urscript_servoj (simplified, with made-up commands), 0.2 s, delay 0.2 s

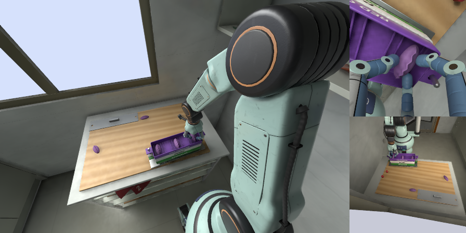R joints 0 16 129 -18 30 104, 360 -41 951, 0 -15 -99, 2 -99 15, 29, tips 0 -23 146, 19 11 146, -20 11 146. Torso joints 302. Base. Camera 44 185 1552, 62 -21 -76, -32 -95 0
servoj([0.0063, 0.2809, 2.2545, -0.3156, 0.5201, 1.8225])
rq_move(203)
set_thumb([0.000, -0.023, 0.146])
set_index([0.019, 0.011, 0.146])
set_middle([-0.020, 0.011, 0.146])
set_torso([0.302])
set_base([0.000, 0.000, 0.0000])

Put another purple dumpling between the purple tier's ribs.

servoj([0.0067, 0.2956, 2.2726, -0.3424, 0.4707, 1.8376])
rq_move(229)
set_thumb([0.000, -0.020, 0.145])
set_index([0.019, 0.010, 0.146])
set_middle([-0.018, 0.009, 0.145])
